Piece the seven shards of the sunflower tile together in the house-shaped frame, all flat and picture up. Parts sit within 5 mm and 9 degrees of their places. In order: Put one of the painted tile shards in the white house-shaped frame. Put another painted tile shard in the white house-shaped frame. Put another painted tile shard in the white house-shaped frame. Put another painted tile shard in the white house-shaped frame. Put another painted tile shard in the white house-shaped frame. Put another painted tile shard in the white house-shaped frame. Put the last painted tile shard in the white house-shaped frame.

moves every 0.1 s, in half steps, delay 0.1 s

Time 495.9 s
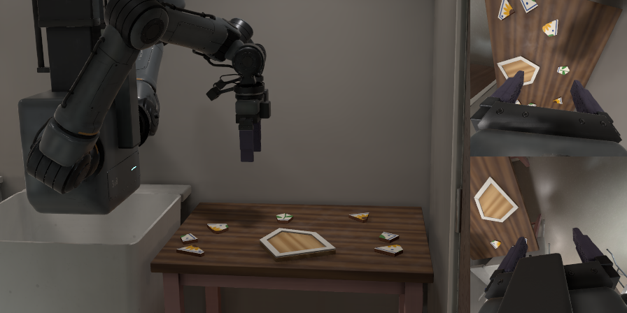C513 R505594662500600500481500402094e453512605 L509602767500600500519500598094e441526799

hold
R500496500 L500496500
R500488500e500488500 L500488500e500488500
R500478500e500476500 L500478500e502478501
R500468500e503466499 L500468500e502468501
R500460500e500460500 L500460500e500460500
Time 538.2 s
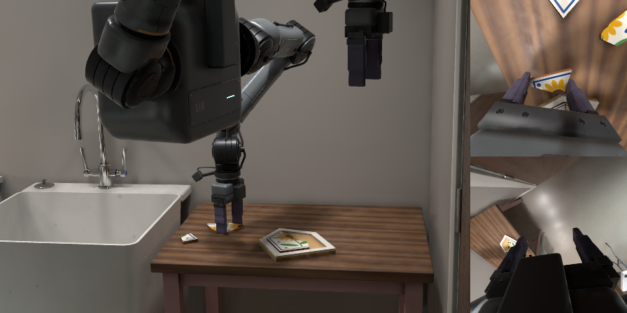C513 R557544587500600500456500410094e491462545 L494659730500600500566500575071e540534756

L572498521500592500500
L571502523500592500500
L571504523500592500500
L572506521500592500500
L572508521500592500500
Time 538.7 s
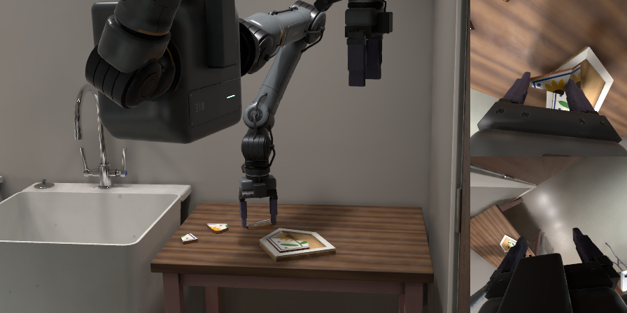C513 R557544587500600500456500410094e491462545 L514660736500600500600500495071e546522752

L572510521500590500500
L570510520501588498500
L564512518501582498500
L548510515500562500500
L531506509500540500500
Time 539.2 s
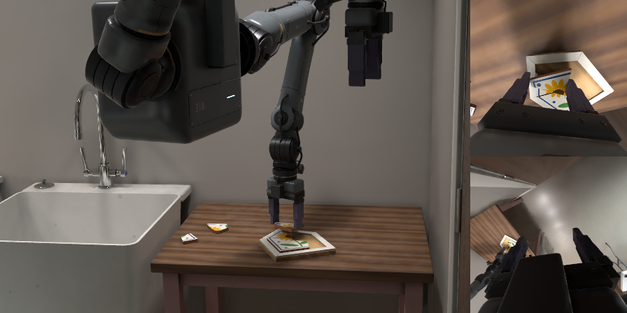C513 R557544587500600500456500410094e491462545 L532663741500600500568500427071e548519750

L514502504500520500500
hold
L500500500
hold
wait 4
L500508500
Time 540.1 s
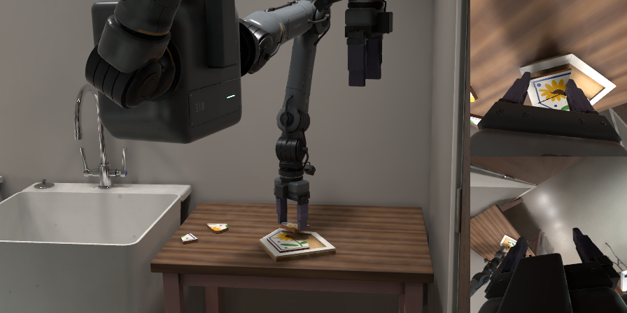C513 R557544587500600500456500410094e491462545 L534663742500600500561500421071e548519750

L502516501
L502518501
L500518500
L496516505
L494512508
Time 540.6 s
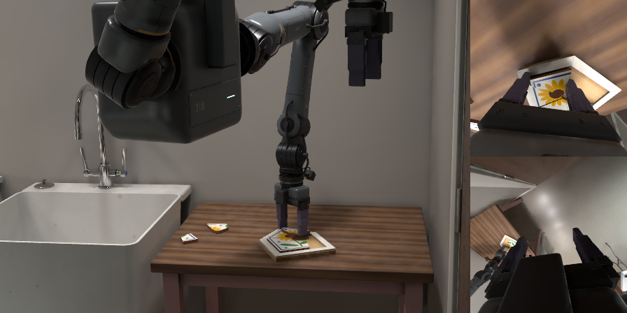C513 R557544587500600500456500410094e491462545 L534668742500600500561500421071e547524752

L495504506
L497500503
hold
hold
L500500500500500500514
L500500500500500500506
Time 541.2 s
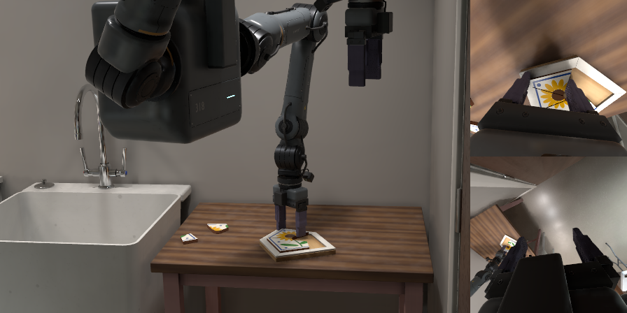C513 R557544587500600500456500410094e491462545 L533668743500600500561500421071e547524752

hold
hold
hold
hold
hold
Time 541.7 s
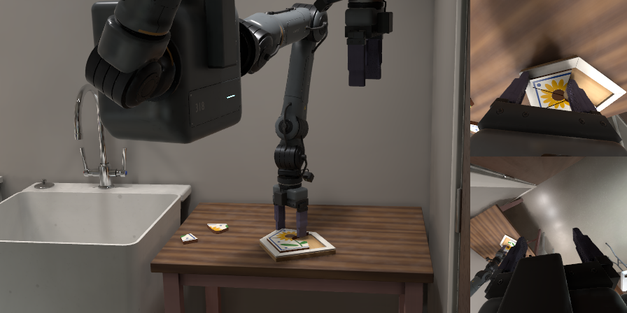C513 R557544587500600500456500410094e491462545 L533668743500600500561500421077e547524752

hold
L497490501
L494480504500502500508
L477470512500510500500
L454464524500518500500
L429468536500528500500
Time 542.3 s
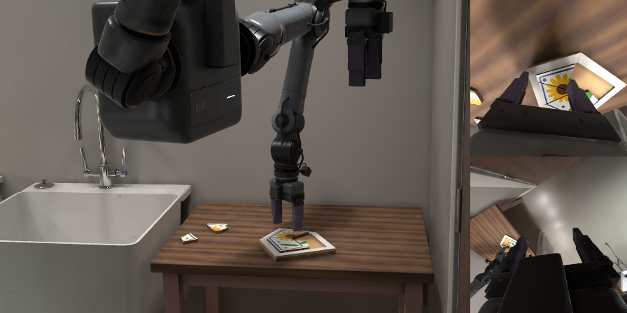C513 R557544587500600500456500410094e491462545 L527662746500600500555500417085e548520750

L412478546500536500500
L399488549500540500500
L398494553501540498500
L398502553498540499500
L398508551500540500500
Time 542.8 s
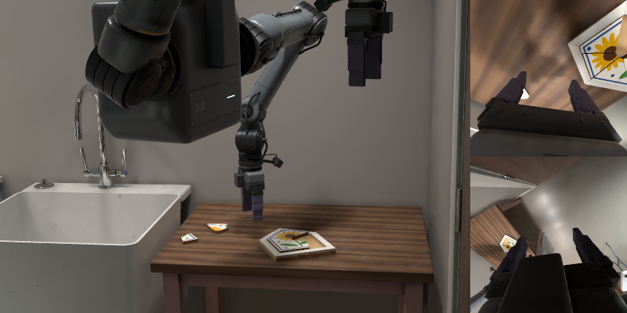C513 R557544587500600500456500410094e491462545 L501659760500600500521500402085e544528754

L407516546500538500500
L419520540500532500500
L443522529501522498500
L469520517500512500500
L489516506500506500500
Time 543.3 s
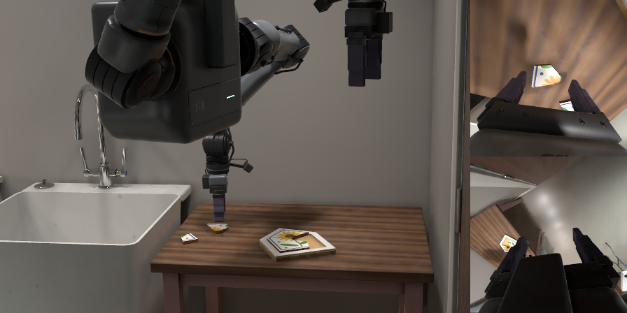C513 R557544587500600500456500410094e491462545 L482664769500600499496499400085e533542758

L497510501
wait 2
L502500501
hold
L500502500
L500510500
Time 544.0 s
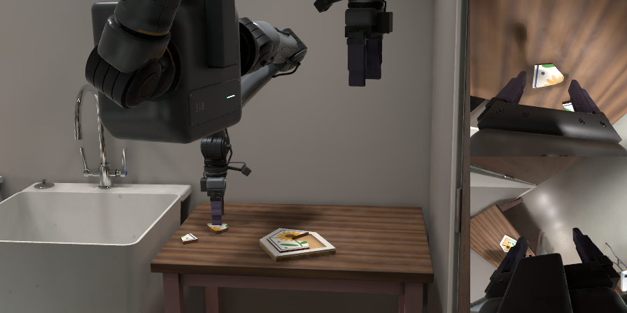C513 R557544587500600500456500410094e491462545 L482665769500600500495500400085e532543758

L501520498
L499526497
L498526499500500500472
L497518501
L502508501
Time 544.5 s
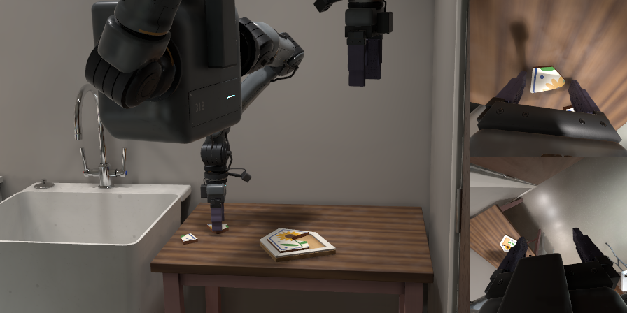C513 R557544587500600500456500410094e491462545 L481671769500600499495499400085e530546759

hold
L500500500
hold
hold
hold
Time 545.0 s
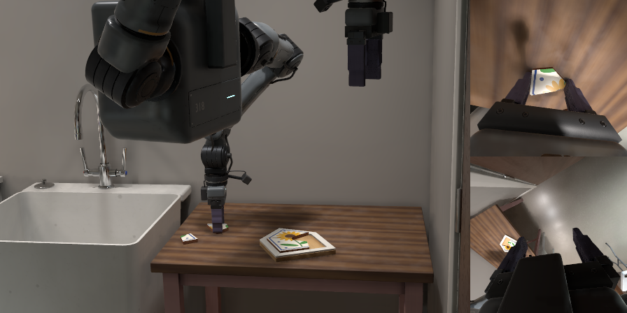C513 R557544587500600500456500410094e491462545 L482672769500600500495500400065e530546759

hold
L500484500
L500468500
L501462503
L500464500
L500478500500500500500
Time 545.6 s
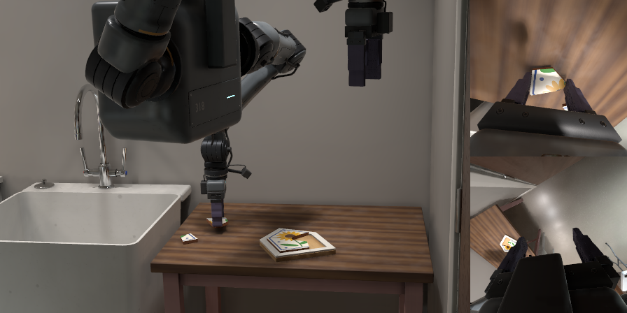C513 R557544587500600500456500410094e491462545 L481665769500600500495500400065e533542758

hold
L498500499
hold
L503498499500502500500
L513496490500508500500
L531492479500518500500
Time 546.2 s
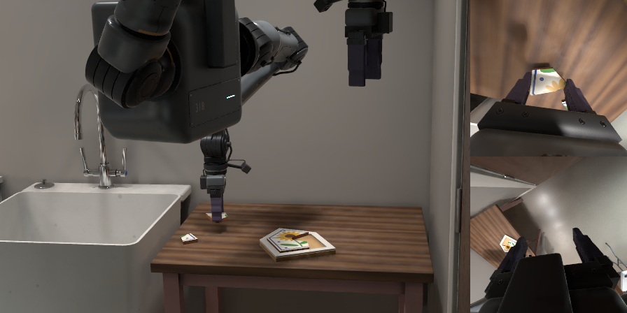C513 R557544587500600500456500410094e491462545 L482663769500600500493500400065e534541758

L557486464500534500500
L580482448500546500500
L593484439500554500500
L598488437500558500500
L599492435499558502500
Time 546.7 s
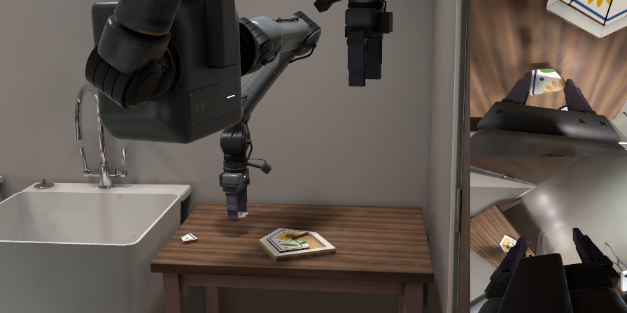C513 R557544587500600500456500410094e491462545 L501660756500600500455500411065e545527753

L599498435499558502500
L599504435500558500500
L598508437498558499500
L595512439498556499500
L586516444500550500500
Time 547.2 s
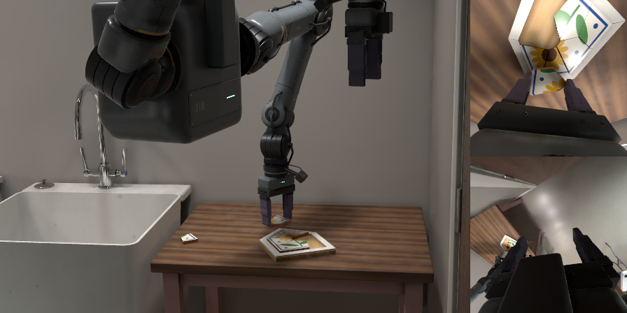C513 R557544587500600500456500410094e491462545 L529660738500600500414500449065e550518749

L565514457500538500500
L540508474500524500500
L518504488500512500500
hold
hold
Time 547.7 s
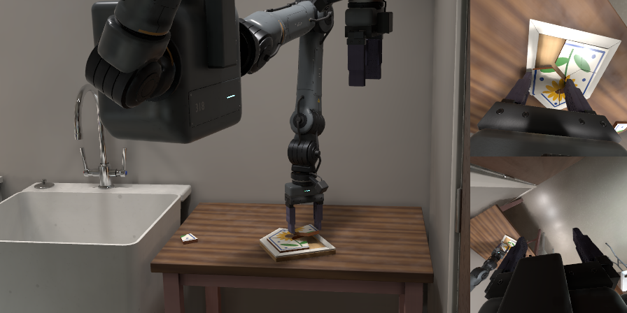C513 R557544587500600500456500410094e491462545 L542663730500600500404500473065e550520749

hold
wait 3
L498506499
L498512499
L498514499
L500514500
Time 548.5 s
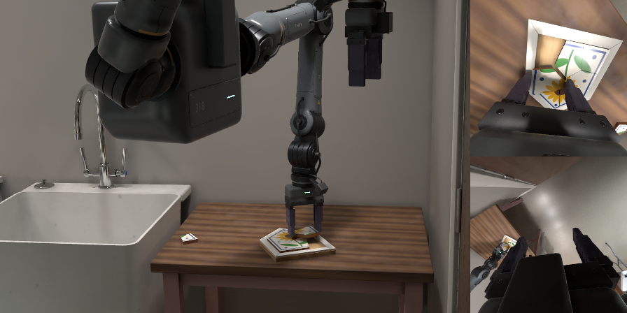C513 R557544587500600500456500410094e491462545 L541665730500600500404500473065e550522750

L498510499
L496506498
L496504498
L498504499
L501502503
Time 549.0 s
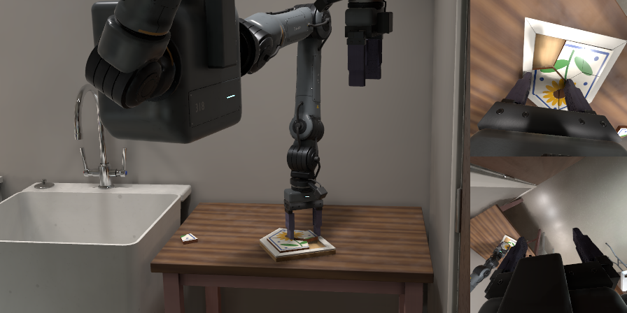C513 R557544587500600500456500410094e491462545 L540667729500600500404500473065e549525751

hold
L501500503
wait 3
L500500500500500500514
L500500500500500500505
hold
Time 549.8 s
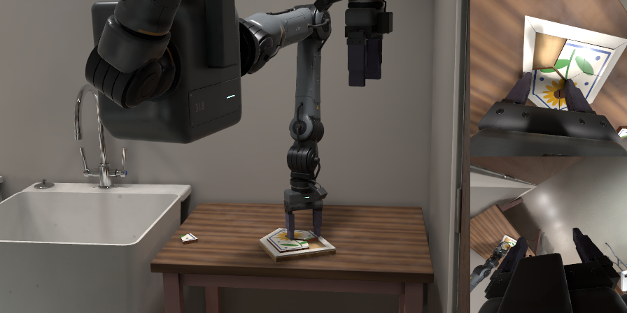C513 R557544587500600500456500410094e491462545 L541667730500600500404500473065e549525751

hold
hold
hold
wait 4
L495490502500496500500
L486480502500490500500
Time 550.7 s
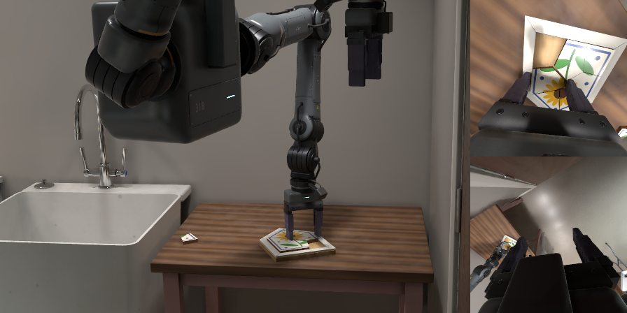C513 R557544587500600500456500410094e491462545 L541667730500600500404500472070e549524750

L461472509500472500500
L434468516500452500500
L408472525500432500500
L391480528500418500500
L381488530500414500500
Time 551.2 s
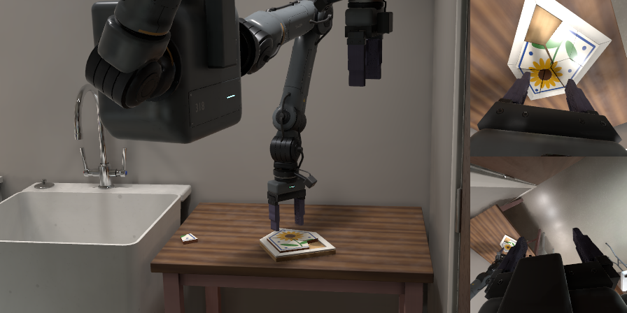C513 R557544587500600500456500410094e491462545 L524660734500600500425500434070e549520750

L380492530500412500500
L381498530500412500500
L382502529500412500500
L382506529500414500500
L382512529500414500500
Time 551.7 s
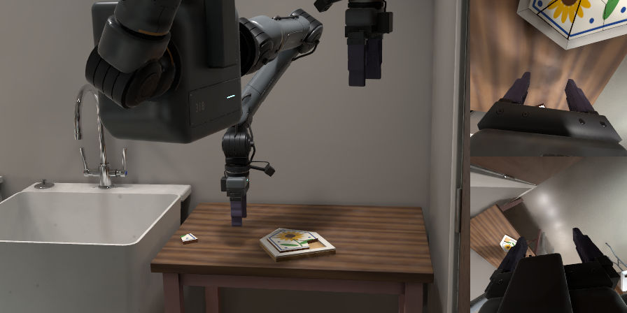C513 R557544587500600500456500410094e491462545 L490659743500600500500500400070e539536756

L388516529500418500500
L399518525500426500500
L428520518503446499500
L456522511502468501500
L483518503500486500500
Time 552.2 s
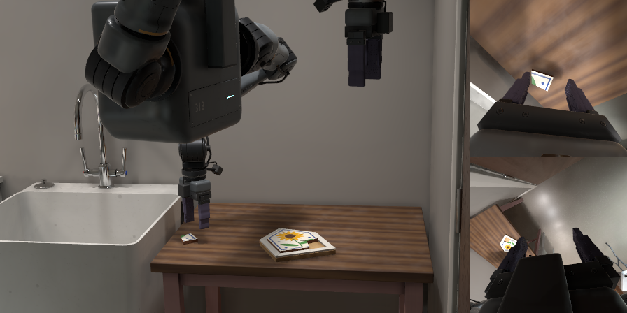C513 R557544587500600500456500410094e491462545 L464663749500600500561500421070e523551760

L497510501500496500500
hold
L502502501
hold
hold
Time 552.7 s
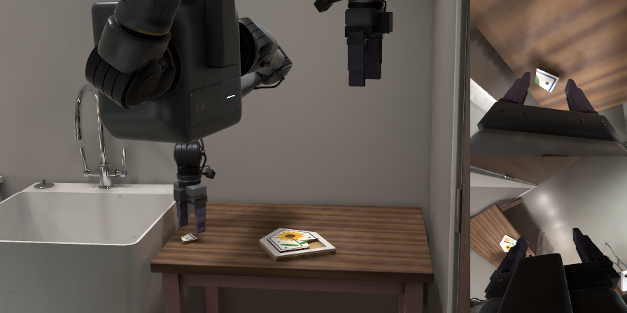C513 R557544587500600500456500410094e491462545 L463665749500600500564500423070e522552760

L498510499
L495522498
L495526498
L498526499500500500473
L500518500
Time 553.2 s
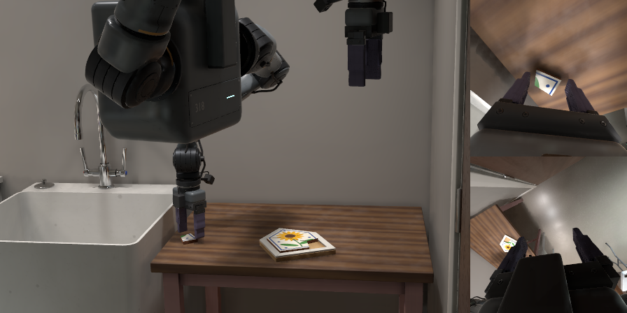C513 R557544587500600500456500410094e491462545 L463671749500600500564500423070e520555759

L500508500
L500502500
hold
hold
hold
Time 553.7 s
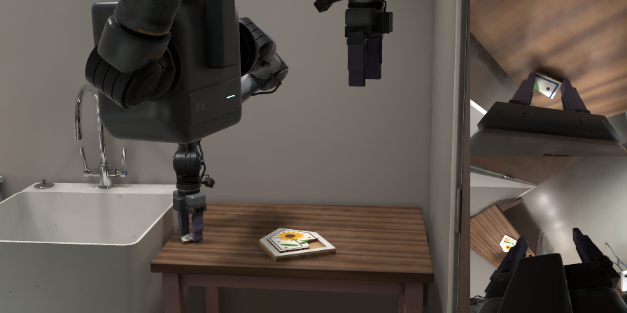C513 R557544587500600500456500410094e491462545 L463672749500600500564500423051e519555759

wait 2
L500484500
L500468500
L499462502
L500464500
L500478500
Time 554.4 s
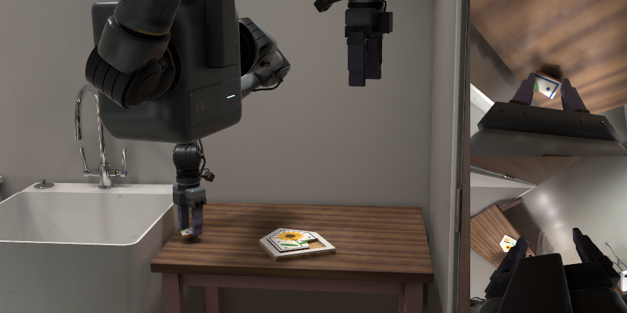C513 R557544587500600500456500410094e491462545 L463665749500600500564500423051e522551760

hold
hold
hold
hold
L513496495500502500500
L532492488
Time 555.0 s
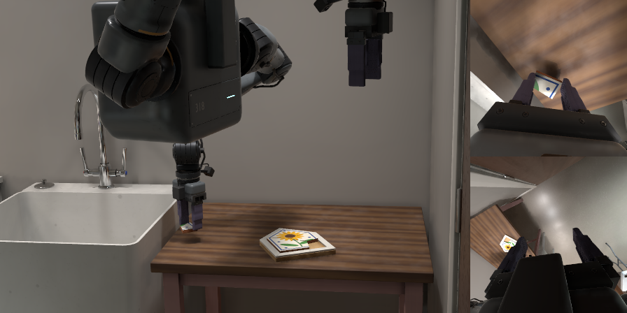C513 R557544587500600500456500410094e491462545 L463663749500600500564500423051e523550760

L560490479500502500500
L583486471500504500500
L601486466500506500500
L606488464500506500500
L607490462500506500500
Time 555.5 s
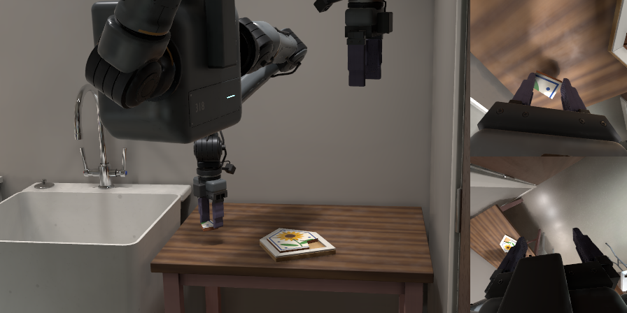C513 R557544587500600500456500410094e491462545 L484660742500600500561500421051e538538757

L607492462
L607496462500504500500
L607498462497506501500
L607502462497506501500
L606504464500506500500
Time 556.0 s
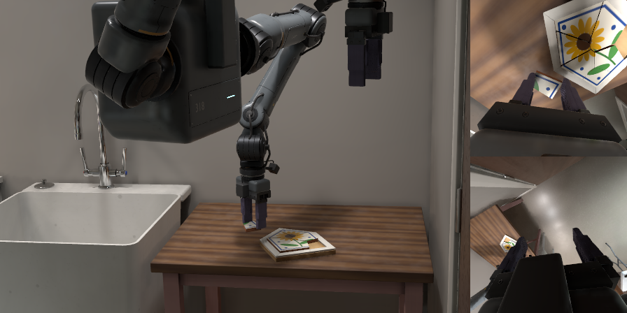C513 R557544587500600500456500410094e491462545 L513659731500600500557500418051e547522751

L604508463500506500500
L604510463500506500500
L601512466502506501500
L591514468
L567510477500502500500
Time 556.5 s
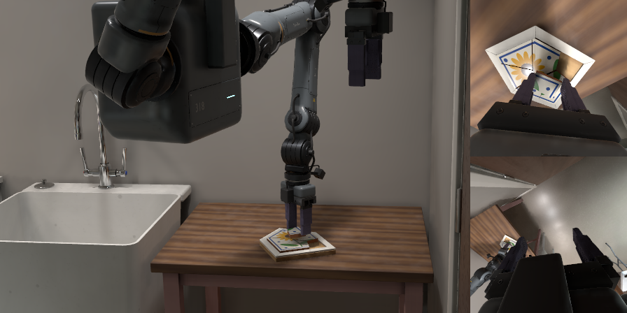C513 R557544587500600500456500410094e491462545 L542662721500600500552500415051e548522751

L541506486
L518504493500502500500
hold
hold
hold
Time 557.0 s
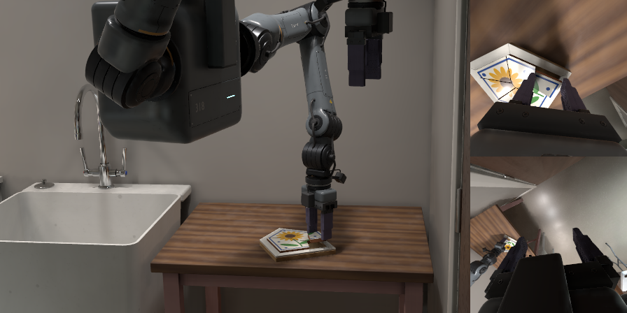C513 R557544587500600500456500410094e491462545 L550663718500600500551500414051e547525752

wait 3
L502506501
L501512503
L500514500
L500514500
L499510502
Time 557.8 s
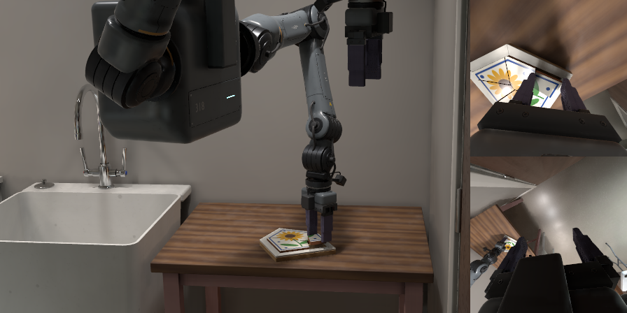C513 R557544587500600500456500410094e491462545 L550666719500600500551500414051e547528752

L497506501
L497504501
L497504501
L500504500
hold
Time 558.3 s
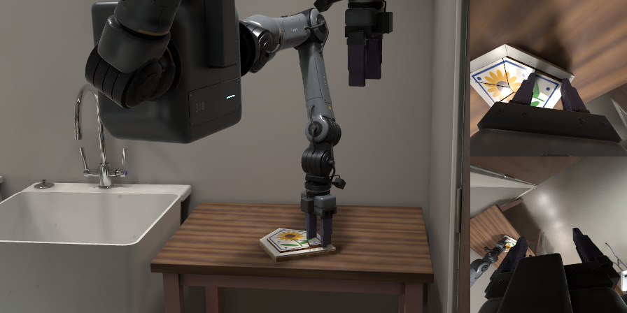C513 R557544587500600500456500410094e491462545 L549667719500600500551500414051e546529753

hold
hold
L500500500500500500515
L500500500500500500506
hold
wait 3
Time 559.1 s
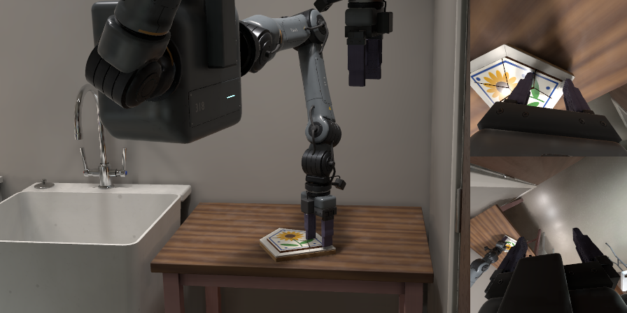C513 R557544587500600500456500410094e491462545 L550668719500600500551500414057e546529753

hold
hold
L500486500
L497472501500500500536
L484456506
L467442510
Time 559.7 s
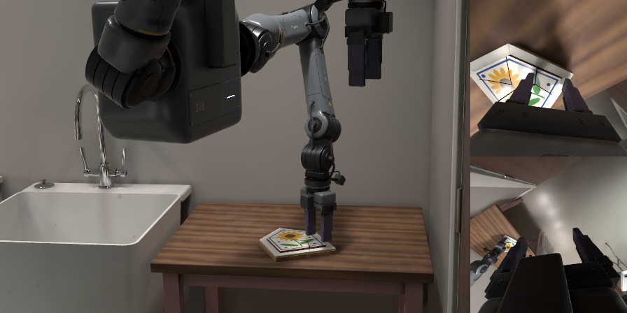C513 R557544587500600500456500410094e491462545 L548662719500600500551500414057e548523751

L448436518
L433438523
L428440525
L433444523
L449458517
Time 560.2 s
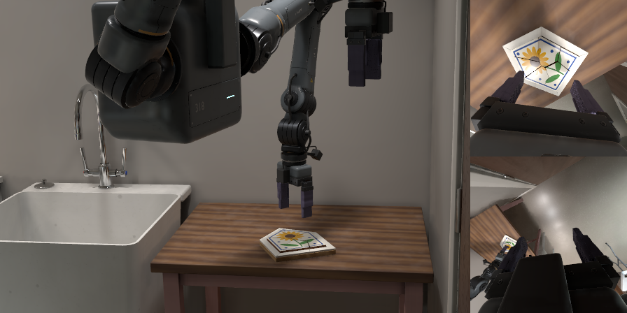C513 R557544587500600500456500410094e491462545 L531645725500600500551500414093e550503744

L466474511
L482488505
hold
hold
hold
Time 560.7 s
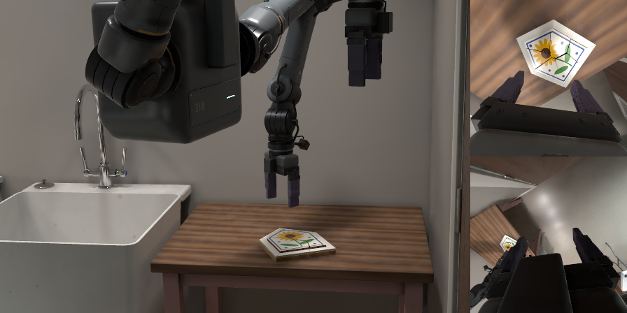C513 R557544587500600500456500410094e491462545 L526641726500600500551500414093e550500743

hold
hold
hold
hold
hold
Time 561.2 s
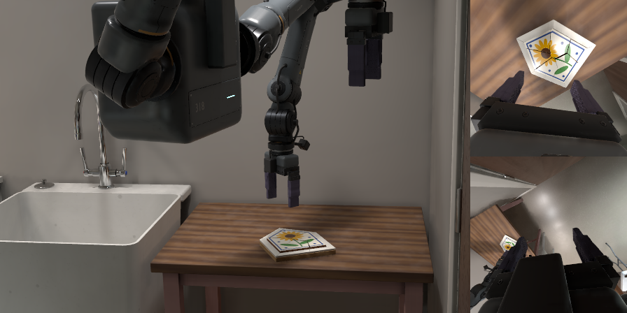C513 R557544587500600500456500410094e491462545 L526641726500600500551500414093e550500743

hold
hold
hold
hold
hold
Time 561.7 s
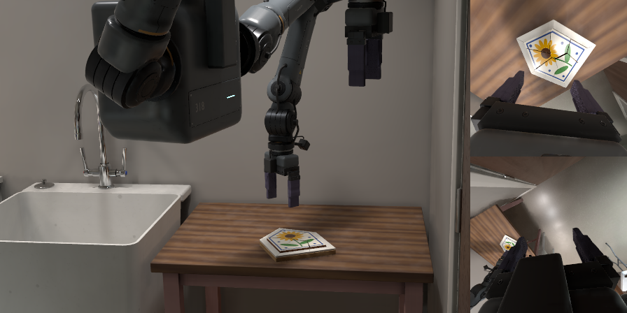C513 R557544587500600500456500410094e491462545 L526641726500600500551500414093e550500743

done
